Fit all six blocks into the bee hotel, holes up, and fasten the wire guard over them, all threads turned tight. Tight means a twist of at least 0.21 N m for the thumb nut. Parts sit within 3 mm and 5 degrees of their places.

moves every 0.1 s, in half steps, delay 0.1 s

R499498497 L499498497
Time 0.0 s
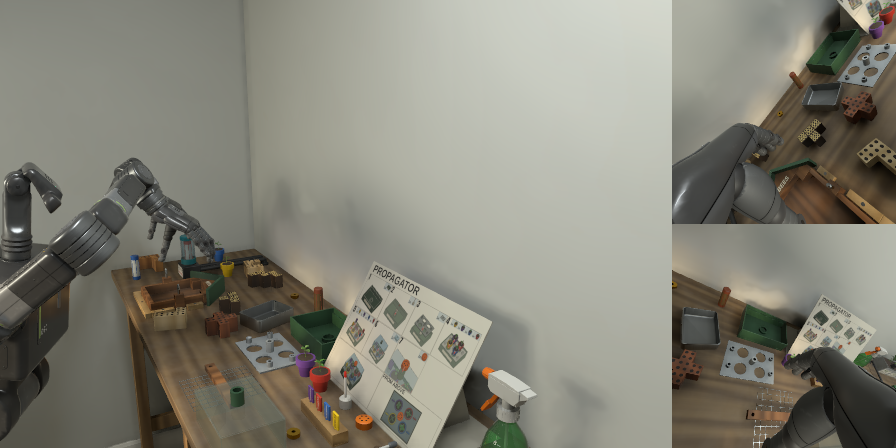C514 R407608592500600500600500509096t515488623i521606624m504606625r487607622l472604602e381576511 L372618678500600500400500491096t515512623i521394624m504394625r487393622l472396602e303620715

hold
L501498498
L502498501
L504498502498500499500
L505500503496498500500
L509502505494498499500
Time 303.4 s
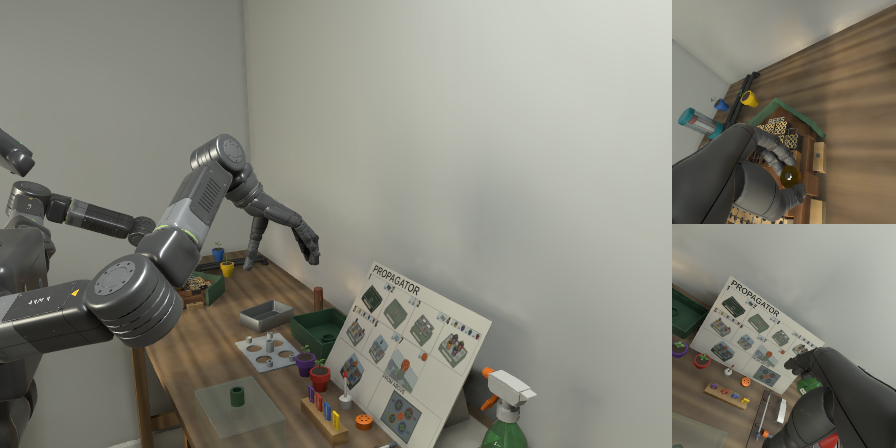C514 R474584505500600500593500537096t515488623i521606624m504606625r487607622l472604602e434572428 L374658676500600500459500409022t524473624i526435626m506437625r490459557l478458551e293582631

L501496498500472500500t496508500i499491500m500491500r500500502l500502503
Lt493510501i499491500m500489501r500501506l500501503
Lt493506501i498493500l501502506
Lt496501500
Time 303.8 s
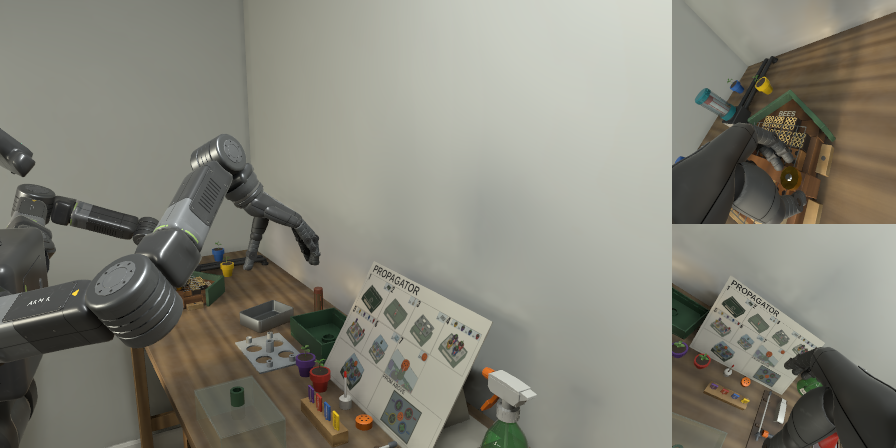C514 R474584505500600500593500537096t515488623i521606624m504606625r487607622l472604602e434572428 L374658676500600500471500404038t519481624i525427626m506428625r490460561l478460554e295583632

Lt498499500r500500502l500500503
L499494497r500500502l500500502
L499478497t499499500r500500502l500500502
L501456494r500500502
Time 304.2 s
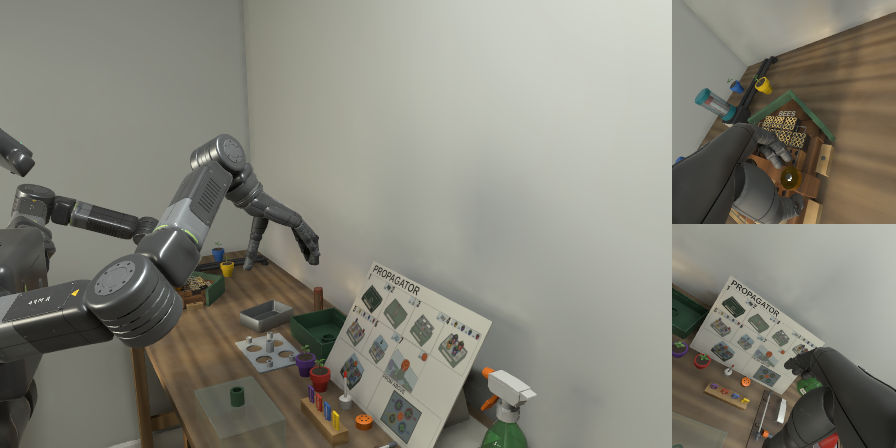C514 R474584505500600500593500537096t515488623i521606624m504606625r487607622l472604602e434572428 L374657676500600500471500404040t516481625i524425625m506426625r490460565l479461559e294583631

L513432471500512500500t499500500
L528420440500526500500t499503500i500498500m500497500
L540422413500540500500t500508500i500492500m500491500e482494491
L547432396500550500500t500513500i500487500m500486500
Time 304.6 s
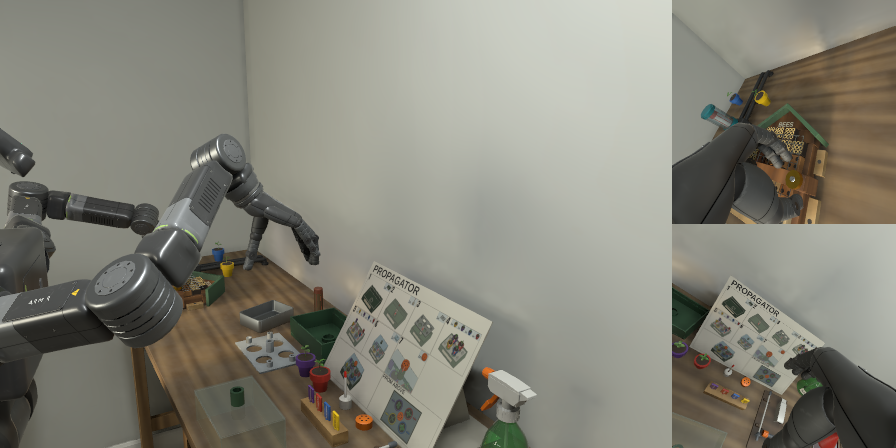C514 R474583505500600500593500537096t515488623i521606624m504606625r487607622l472604602e434572428 L378643667500600500457500410046t515484625i524423626m506423625r490460566l479461559e291581629

L552444390500556500500t500513500i500488500m500488500
L551448391500558500500
L547452400500550500500m500497500
L539458414500540500500t500501500
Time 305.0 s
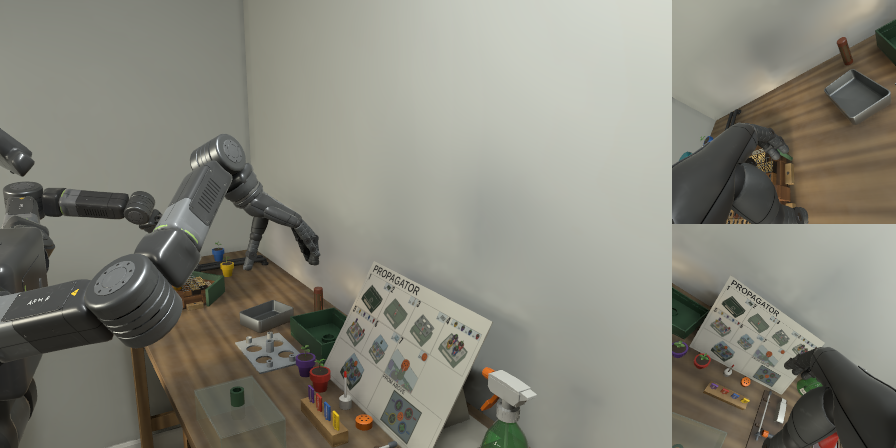C514 R474584505500600500593500537096t515488623i521606624m504606625r487607622l472604602e434572428 L388633647500600501428501431070t515496625i524411626m506411625r490460566l479461559e291581630

L530470436498526499500
L520478459498514499500
L510488478498506499500
hold
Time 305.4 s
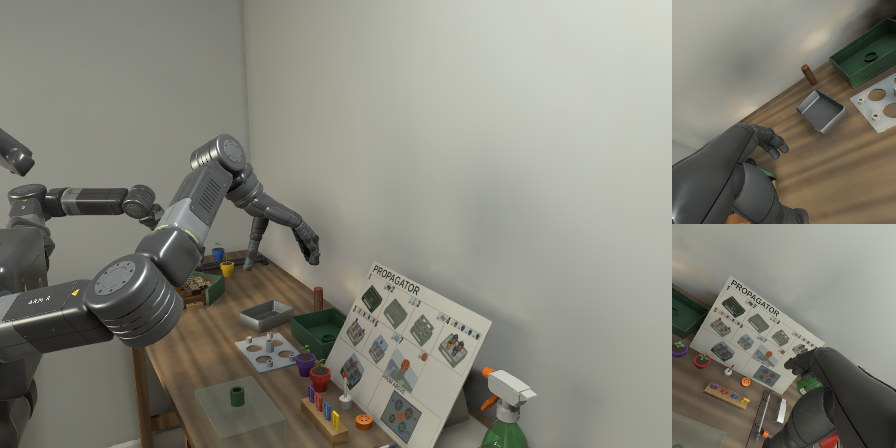C514 R474584505500600500593500537096t515488623i521606624m504606625r487607622l472604602e434572428 L392629638500600500420501440071t515496625i524411626m506410625r490460566l479461559e293583631

hold
hold
hold
L501498498
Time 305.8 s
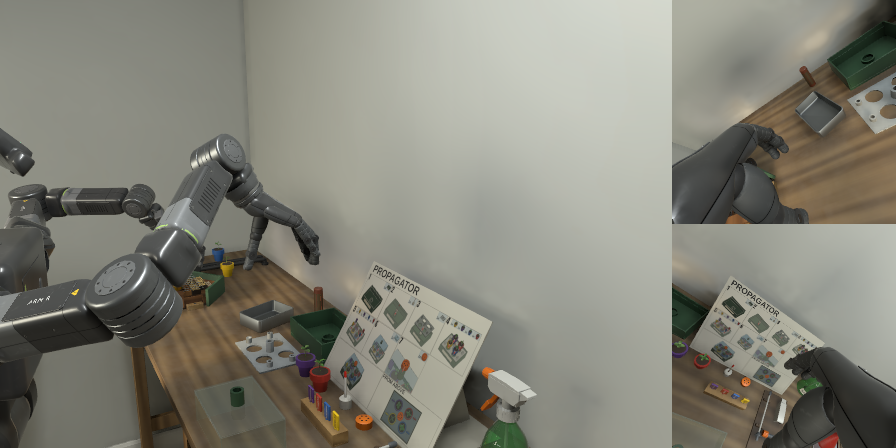C514 R474583505500600500593500537096t515488623i521606624m504606625r487607622l472604602e434572428 L392629637501600500420500441071t515496625i524411626m506410625r490460566l479461559e294583631

hold
hold
hold
hold
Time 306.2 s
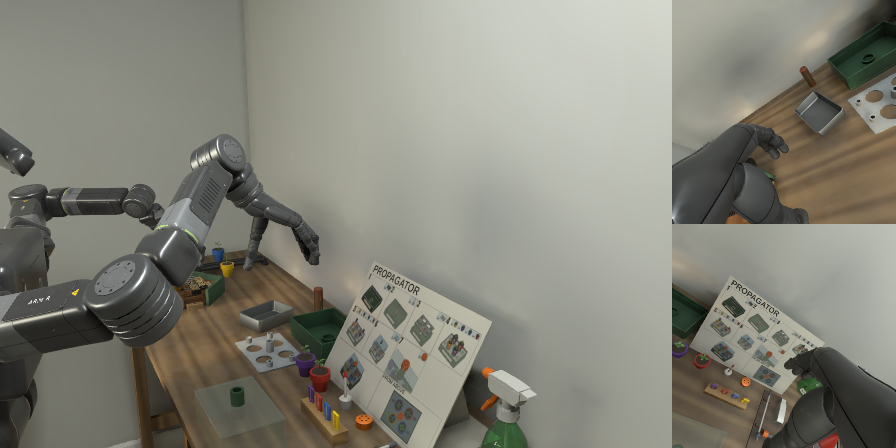C514 R474584505500600500593500537096t515488623i521606624m504606625r487607622l472604602e434572428 L392629637501600500420500440071t515496625i524411626m506410625r490460566l479461559e294583631

done
